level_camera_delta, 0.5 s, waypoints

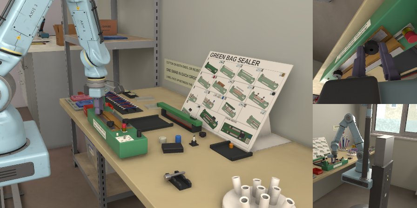R -208 335 1070, 0 100 0, 19 0 98, 23. Base. Camera 417, 0 28 96, 100 0 0

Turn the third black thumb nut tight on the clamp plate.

R491501508500632500477 B500500500
